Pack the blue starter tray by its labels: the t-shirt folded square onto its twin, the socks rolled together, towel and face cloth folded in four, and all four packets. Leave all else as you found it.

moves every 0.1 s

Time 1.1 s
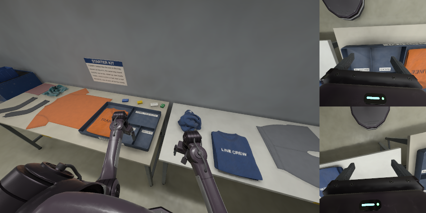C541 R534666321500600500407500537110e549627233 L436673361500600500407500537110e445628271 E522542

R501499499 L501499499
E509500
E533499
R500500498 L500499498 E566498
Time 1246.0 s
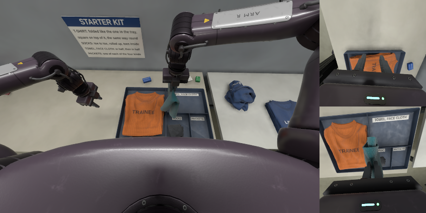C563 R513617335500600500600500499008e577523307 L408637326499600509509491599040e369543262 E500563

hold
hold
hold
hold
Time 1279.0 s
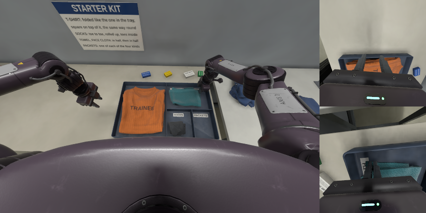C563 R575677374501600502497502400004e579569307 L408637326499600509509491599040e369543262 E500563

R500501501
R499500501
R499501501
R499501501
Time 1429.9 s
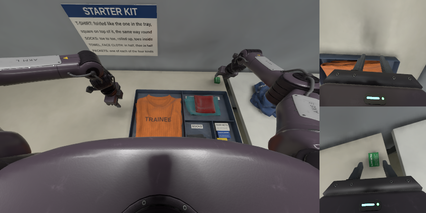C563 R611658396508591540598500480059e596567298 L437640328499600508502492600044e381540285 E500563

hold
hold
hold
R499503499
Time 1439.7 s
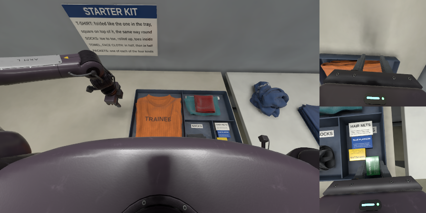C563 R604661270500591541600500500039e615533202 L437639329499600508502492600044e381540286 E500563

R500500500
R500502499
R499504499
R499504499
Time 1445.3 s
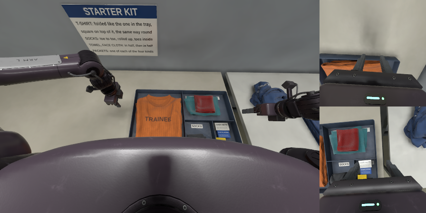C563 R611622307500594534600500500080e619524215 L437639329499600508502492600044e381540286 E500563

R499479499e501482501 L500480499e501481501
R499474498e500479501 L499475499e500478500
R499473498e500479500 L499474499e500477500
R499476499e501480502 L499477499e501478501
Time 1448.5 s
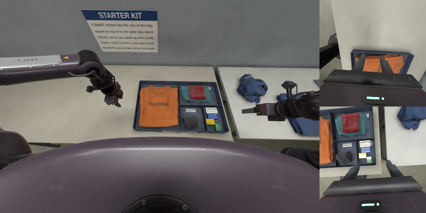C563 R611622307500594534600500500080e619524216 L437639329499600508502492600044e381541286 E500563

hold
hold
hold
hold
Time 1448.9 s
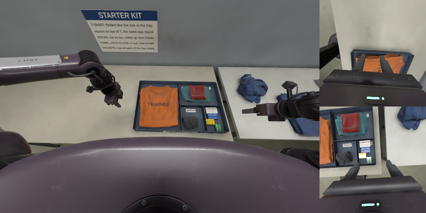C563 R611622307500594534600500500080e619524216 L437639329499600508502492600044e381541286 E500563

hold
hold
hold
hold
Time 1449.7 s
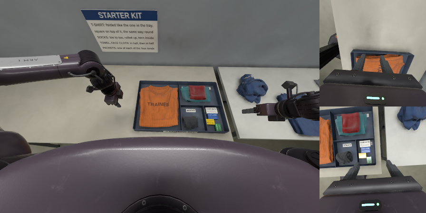C563 R611622307500594534600500500080e619524216 L437639329499600508502492600044e381541286 E500563

done
